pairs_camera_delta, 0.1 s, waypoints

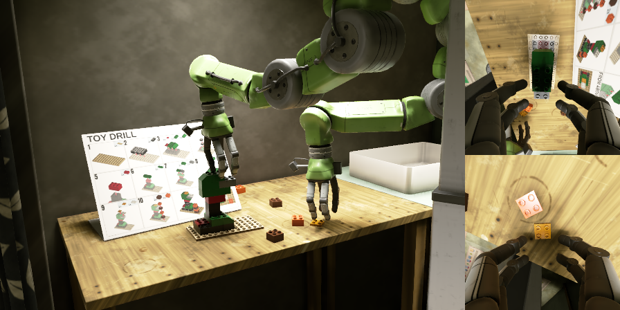R 249 151 1142, 10 98 16, 49 -19 85, 48, tips 18 -32 147, 18 32 146, -18 31 146, -18 -32 146. L -25 37 1124, 15 96 23, -37 -16 91, 48, tips 18 31 146, 18 -32 147, -18 -31 147, -18 31 146. Base. Camera 427, -4 -98 -20

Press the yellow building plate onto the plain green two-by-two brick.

R: position x=+1 y=-1 z=+1 grip=-1 index index_x=+0 index_y=+0 index_z=+0 middle middle_x=+0 middle_y=+0 middle_z=+0 ring ring_x=+0 ring_y=+1 ring_z=+0 | L: position x=-11 y=-25 z=-25 rotation rx=+0.6 ry=+0.4 rz=+0.4 grip=+1 thumb thumb_x=+0 thumb_y=+0 thumb_z=+0 index index_x=+0 index_y=+0 index_z=+0 middle middle_x=+0 middle_y=+0 middle_z=+0 ring ring_x=+0 ring_y=+1 ring_z=+0 | base forward=+1 left=+0 turn_left=+0.1
